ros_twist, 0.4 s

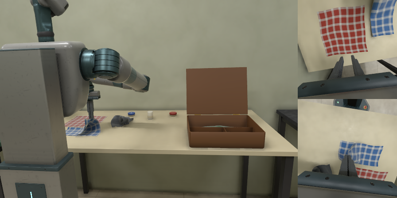R 485 26 109, -1 0 -100, -1 100 0, 2. L 708 294 123, 0 -2 -100, -100 2 0, 32. Base. Camera -842 -544 535, 96 14 -23, 13 -99 -4

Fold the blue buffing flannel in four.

right_twist: {linear: {x: 0.001, y: -0.022, z: -0.049}, angular: {x: 0.00, y: -0.02, z: -0.02}}
right_gripper: {position: 0.003}
left_twist: {linear: {x: 0.000, y: 0.000, z: 0.000}, angular: {x: 0.00, y: 0.00, z: 0.00}}
left_gripper: {position: 0.032}
cmd_vel: {linear: {x: 0.000, y: 0.000}, angular: {z: 0.000}}
